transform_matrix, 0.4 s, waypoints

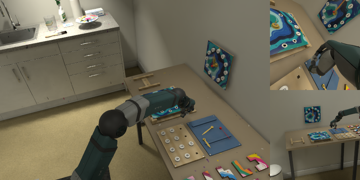R 347 -622 70, 0 0 -100, 42 -91 0, 10, tips 17 29 107, 18 63 108, 6 44 68. Base. Camera -346 -182 872, 77 -18 -61, -30 -95 -9
matrix: 0.908 0.420 -0.002 0.347 0.420 -0.908 0.001 -0.622 -0.001 -0.002 -1.000 0.070; gripper: 0.010; thumb: 0.017 0.029 0.107; index: 0.018 0.063 0.108; middle: 0.006 0.044 0.068
base: 0.000 0.000 0.000

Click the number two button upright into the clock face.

matrix: 0.908 0.418 -0.003 0.346 0.418 -0.908 0.000 -0.622 -0.003 -0.002 -1.000 0.070; gripper: 0.008; thumb: 0.017 0.030 0.106; index: 0.018 0.061 0.107; middle: 0.006 0.044 0.069
base: 0.084 0.000 0.000
